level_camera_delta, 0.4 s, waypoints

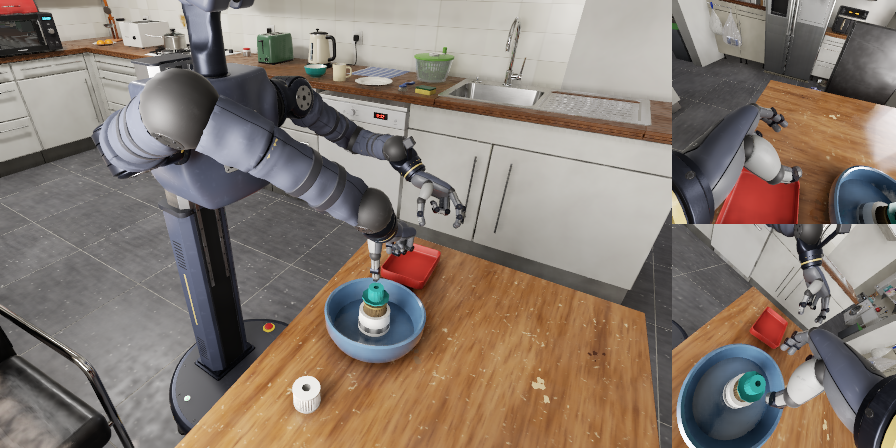R 103 503 673, 6 100 7, 48 -9 87, 73, tips 15 3 125, 23 91 126, 6 91 125, -10 40 66, -21 39 60. L 256 509 846, -4 71 -70, -100 0 6, 68, tips 15 -5 124, 24 -89 126, 6 -88 125, -10 -40 66, -21 -39 60. Base. Camera 689, 0 52 85, 100 0 0

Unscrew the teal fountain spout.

R489529486493501507501t500500500i501500500m500500500r499500500l500500499 L500500500500500500501t500500500i500500500m501500500r500500500l500500499 B500500500
